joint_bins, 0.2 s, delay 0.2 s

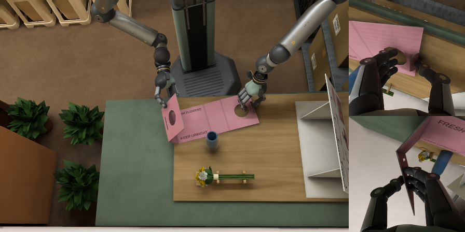R joints -14 38 -56 106 65 -7 -89, 453 -246 955, 98 -11 -15, 4 92 -39, 0, tips 0 -11 144, 23 2 144, 0 5 146, -23 9 146. L joints 64 41 -108 99 -30 -28 40, 510 119 861, 33 -26 -91, 7 96 -26, 36, tips 0 26 144, 23 -28 147, 0 -28 147, -23 -28 147. Torso joints 904. Base. Camera 980 -184 2176, -36 -3 -93, 21 97 -11

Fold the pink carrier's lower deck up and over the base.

132 125 122 127 128 124 88 0 128 128 128 128 128 128 128 128 128 128 128 128 128 128 128 128 128 128 128 70 128 129 128 128 128 128 128 128 128 128 128 128 128 128 128 128
